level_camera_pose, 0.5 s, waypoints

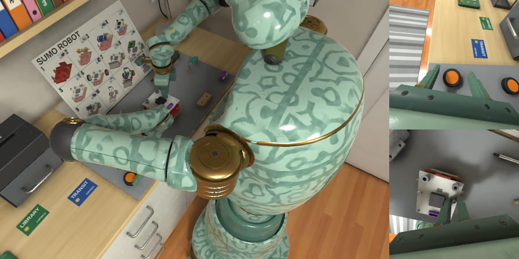R -105 814 744, 1 100 0, 6 0 100, 16. L -206 842 421, -48 70 -52, -72 1 69, 66. Base. Camera 897, 0 82 58, 100 -1 0
R474703436501600500506500600016 L449710355452570448428501569066 B500500500

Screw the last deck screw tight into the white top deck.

R474703436500600500417500556016
